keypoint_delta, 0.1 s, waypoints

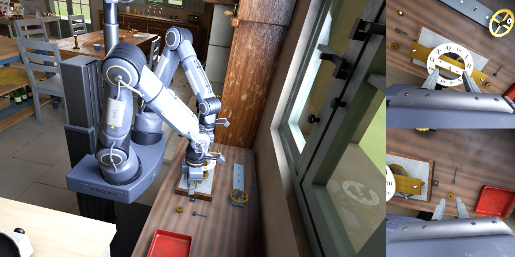R 63 622 640, 0 100 0, 11 0 -99, 26. L 112 606 854, 0 100 0, 18 0 -98, 58. Base. Camera 750, 6 50 87, 99 -12 0

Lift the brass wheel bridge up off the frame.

R500500500513500499487500500 L500501500448500509552499491 B500500500
